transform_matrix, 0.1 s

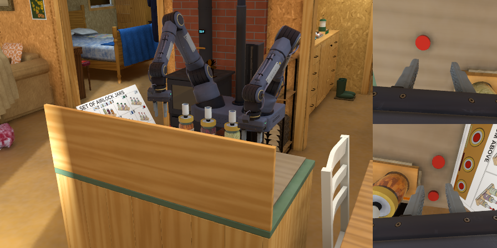R 437 -216 161, 0 1 -100, 26 -97 -1, 36. L 491 287 120, 0 0 -100, 0 -100 0, 55. Base. Camera 1903 857 783, -79 -50 -35, -52 85 -3
right matrix: 0.966 0.257 0.001 0.437 0.257 -0.966 0.008 -0.216 0.004 -0.007 -1.000 0.161; gripper: 0.036
left matrix: 1.000 0.001 -0.003 0.491 0.001 -1.000 -0.004 0.287 -0.003 0.004 -1.000 0.120; gripper: 0.055
base: 0.000 0.000 0.000

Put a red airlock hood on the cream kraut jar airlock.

right matrix: 0.966 0.257 0.001 0.437 0.257 -0.966 0.008 -0.216 0.003 -0.007 -1.000 0.161
left matrix: 1.000 0.001 0.002 0.502 0.001 -1.000 -0.002 0.312 0.002 0.002 -1.000 0.079
